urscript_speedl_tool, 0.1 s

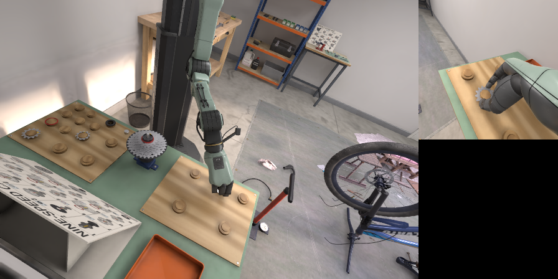R 218 608 394, 27 96 6, 21 0 -98, 21, tips 20 27 149, 20 82 150, 8 52 85, -13 49 76. Base. Camera 637, 18 68 71, 97 -26 0

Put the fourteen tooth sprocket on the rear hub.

speedl(in_tool([0.017, -0.001, -0.057, 0.00, 0.00, 0.00]), a=5)
rq_move(242)
set_thumb([0.000, 0.000, 0.000])
set_index([0.000, 0.000, 0.000])
set_middle([0.000, 0.000, 0.000])
set_ring([0.000, 0.000, 0.000])
set_base([0.000, 0.000, 0.00])
